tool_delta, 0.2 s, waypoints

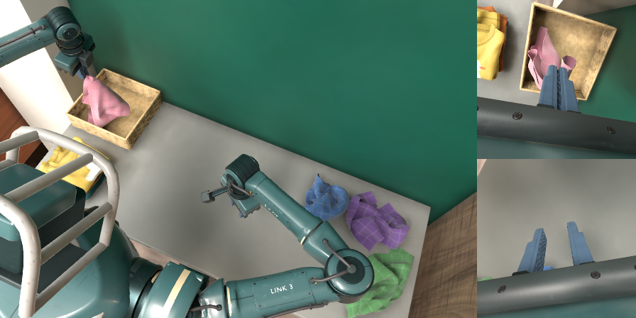R 45 972 389, 0 100 0, -55 0 84, 30. L -405 882 754, -10 99 12, 39 -7 92, 2. Base. Camera 1911, 4 88 48, 100 -5 0

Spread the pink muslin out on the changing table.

R500500500 L502502466498497500498
